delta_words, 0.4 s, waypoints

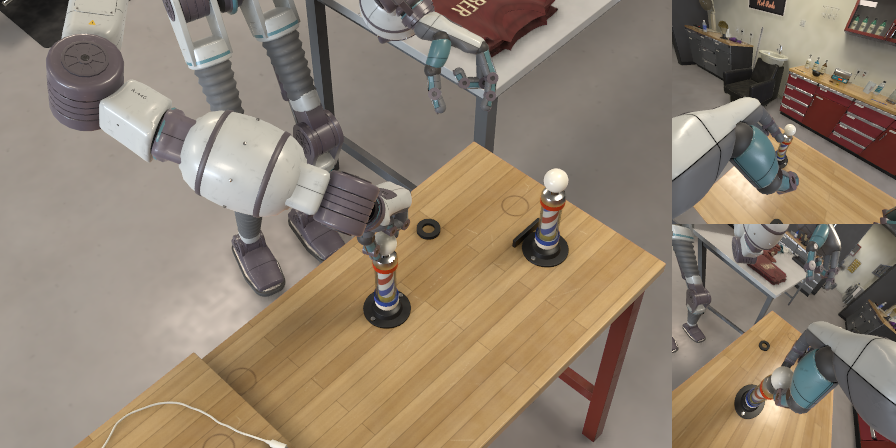R 0 1356 1087, 0 100 -1, 62 0 78, 20, tips 20 30 153, 23 86 155, 8 55 79. L 151 1251 1316, 1 70 -71, -100 0 -1, 39, tips 21 -17 153, 21 -99 155, 9 -54 92. Base. Camera 1565, -5 77 64, 100 6 0

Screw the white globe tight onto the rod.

R up 2 near 1 cw 5 tipright 1 close 15t506529491i504469490m500500500 L right 0 tipaway 0 open 1t500500500i500500500m500500499 B500500500
